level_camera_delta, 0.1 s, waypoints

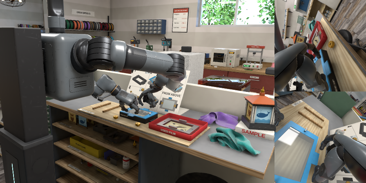R 69 417 1311, 0 100 -1, -68 1 73, 30, tips 17 14 109, 27 78 110, 6 44 74, -13 40 66. L -19 413 1196, 32 87 38, -86 10 50, 30, tips 17 -14 109, 27 -79 110, 6 -44 74, -13 -40 66. Base. Camera 473, 1 24 97, 100 -2 0

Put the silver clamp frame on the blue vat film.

R555483453500500501499t499500500i499500500m500500499r500500499 L562484461501500500501t500500500i500500500m500500501r500500500 B500500500
